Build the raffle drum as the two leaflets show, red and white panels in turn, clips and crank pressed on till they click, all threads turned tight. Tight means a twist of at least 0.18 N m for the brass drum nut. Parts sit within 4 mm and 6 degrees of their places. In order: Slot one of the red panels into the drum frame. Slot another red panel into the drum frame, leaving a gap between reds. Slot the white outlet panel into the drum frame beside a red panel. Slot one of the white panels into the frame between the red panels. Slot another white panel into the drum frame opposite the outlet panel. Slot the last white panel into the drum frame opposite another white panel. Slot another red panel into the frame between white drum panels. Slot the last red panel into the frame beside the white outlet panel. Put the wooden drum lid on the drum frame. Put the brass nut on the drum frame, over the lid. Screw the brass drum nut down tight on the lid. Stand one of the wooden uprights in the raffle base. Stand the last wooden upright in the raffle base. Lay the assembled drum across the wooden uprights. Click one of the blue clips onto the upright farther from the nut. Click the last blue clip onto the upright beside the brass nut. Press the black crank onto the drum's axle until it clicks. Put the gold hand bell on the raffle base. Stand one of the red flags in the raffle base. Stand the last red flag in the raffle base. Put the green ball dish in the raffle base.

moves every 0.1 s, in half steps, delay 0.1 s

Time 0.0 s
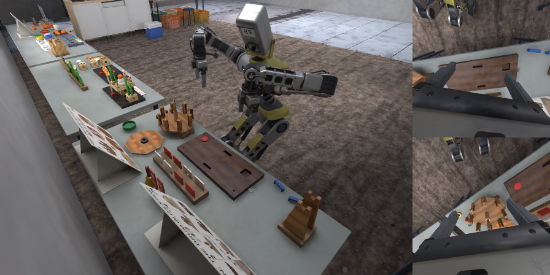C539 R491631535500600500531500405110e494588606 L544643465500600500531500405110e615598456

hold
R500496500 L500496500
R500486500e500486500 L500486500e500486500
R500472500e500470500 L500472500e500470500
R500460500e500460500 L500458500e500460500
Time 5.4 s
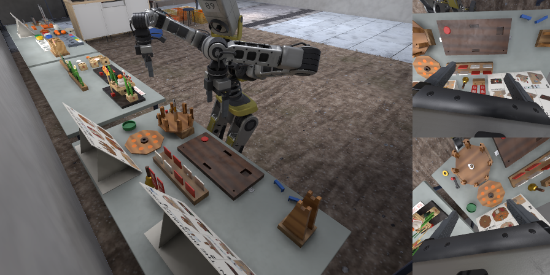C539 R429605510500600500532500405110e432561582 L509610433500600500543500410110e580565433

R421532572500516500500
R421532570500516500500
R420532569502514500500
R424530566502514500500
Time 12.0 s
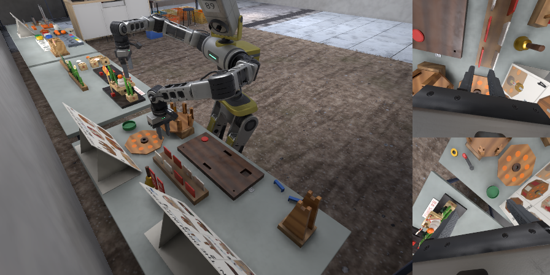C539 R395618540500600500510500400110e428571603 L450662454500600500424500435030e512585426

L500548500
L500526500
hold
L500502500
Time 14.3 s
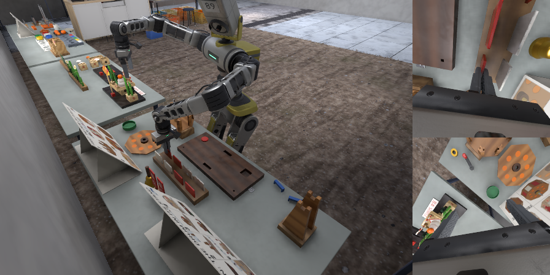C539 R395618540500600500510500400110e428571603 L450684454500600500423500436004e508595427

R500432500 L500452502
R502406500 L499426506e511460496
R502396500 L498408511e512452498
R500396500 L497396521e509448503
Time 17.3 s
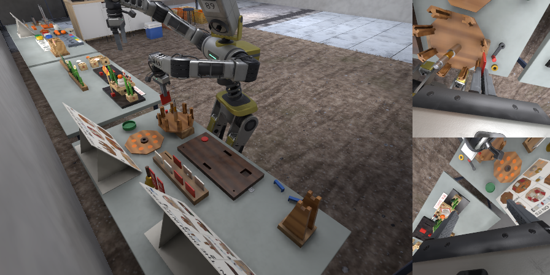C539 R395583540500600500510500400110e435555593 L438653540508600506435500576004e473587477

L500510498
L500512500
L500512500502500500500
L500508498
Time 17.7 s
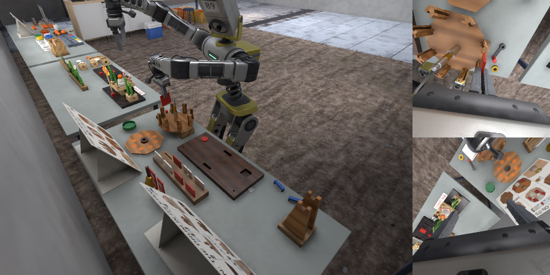C539 R395583540500600500510500400110e435555593 L438655540508599507435500576004e473588476

L497504496
L498504498498500500500
L500506502495500505500
L503506504492500510500
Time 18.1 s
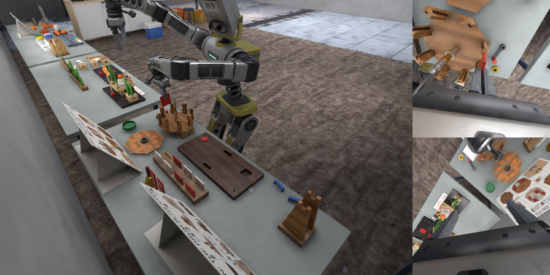C539 R395583540500600500510500400110e435555593 L438656540507600506435500576004e473589476

L505504503492500510500
L505504503493500507500
L505506503497500505500
L502506502498500502500
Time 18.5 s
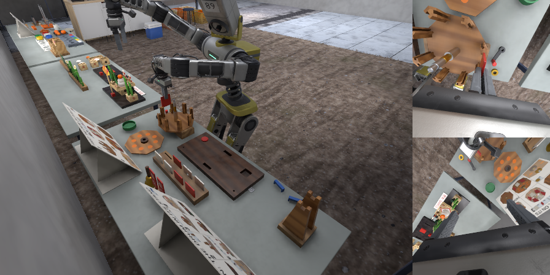C539 R395583540500600500510500400110e435555593 L439657540501600501435500576004e473587478

hold
hold
hold
L500512500
L500526500
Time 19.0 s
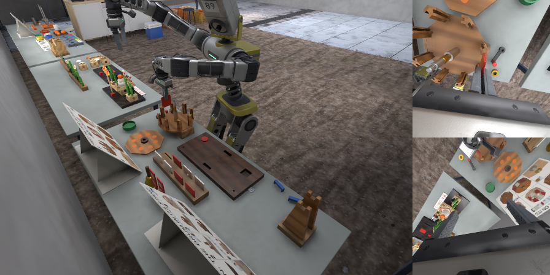C539 R395583540500600500510500400110e435555593 L439658540500600500435500576004e473587478

L500536500
L500540500
L502542500e499516504
L500538500
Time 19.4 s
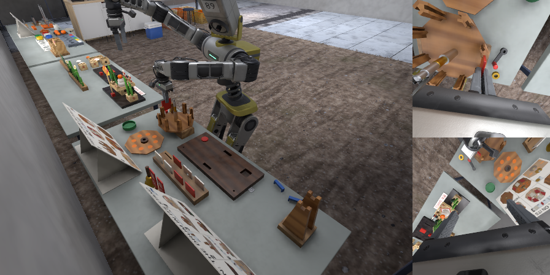C539 R395583540500600500510500400110e435555593 L439665540501600500435500576004e472591479

L500532500
L500526500
L500516500
L500508500
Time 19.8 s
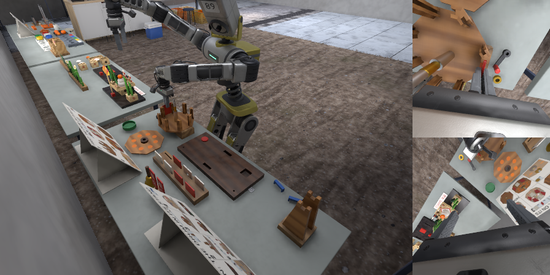C539 R395583540500600500510500400110e435555593 L439672540501600500435500576004e472594480

L500504500
hold
hold
L500502500500500500522
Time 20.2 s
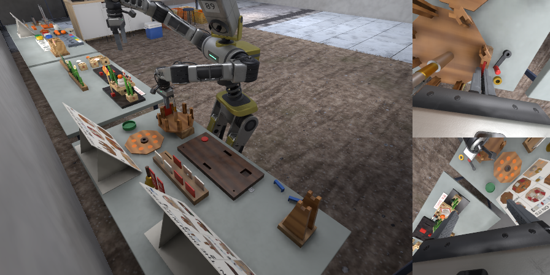C539 R395583540500600500510500400110e435555593 L439673540500600500435500576004e472595480

hold
hold
hold
L500486500
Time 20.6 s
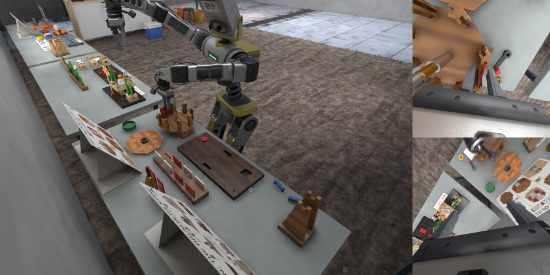C539 R395583540500600500510500400110e435555593 L439674540500600500435500576026e472595480

L502464498
L502438489
L504418475e509448470
L511414456e516442453
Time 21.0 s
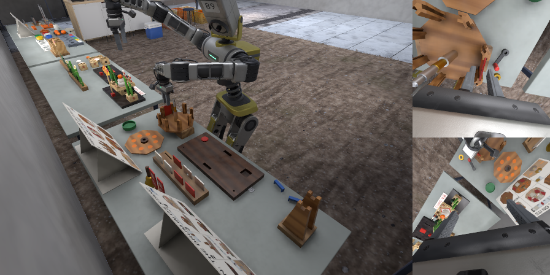C539 R395583540500600500510500400110e435555593 L440664539500600500435500576026e472591478

L515422433e525450433
L519440411500496500500e534462417
L523458399500490500500e543472409
L524476390500478500500e551480408
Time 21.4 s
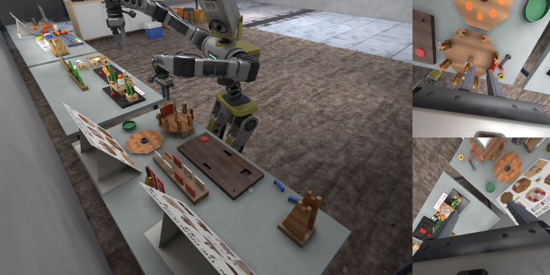C539 R395583540500600500510500400110e435555594 L443649523500600500434500575026e478580464

L525492386500462498500e558486411
L525502386500450498503e563494416
L525510386500444498500e566500424
L525516386498440500500e569504429
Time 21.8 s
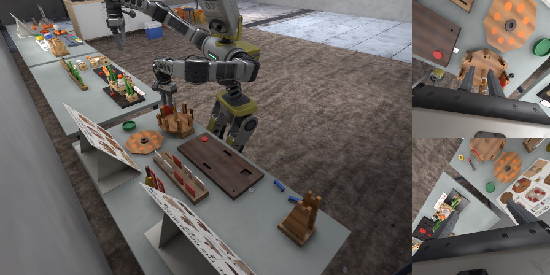C539 R395583540500600500510500400110e435555594 L449647499500600501414499552029e491577445

L525522386498438500500e572508435
L525526388500438498500e571512443
L523530388500440498500e572516449
L524534390498440500500e571520455
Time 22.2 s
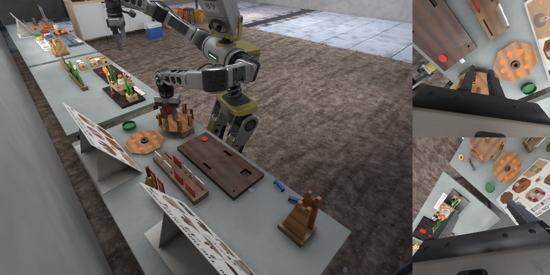C539 R395583540500600500510500400110e435555593 L455652474500600501400500508029e507579430

L524540392498438500500e565520464
L522544395500438500500
L521550397500438500500
L521554409500444498500
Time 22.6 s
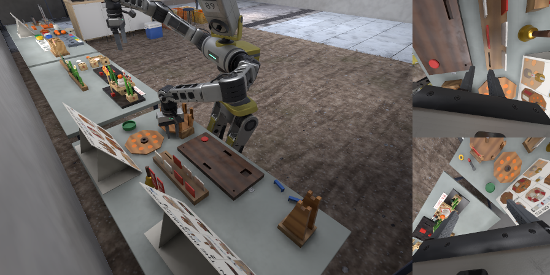C539 R395583540500600500510500400110e435555593 L460661451500600501407500463029e521584422

L516558430498454498500
L509550456498470500500
L504536479500484502500
L501520492500494500500
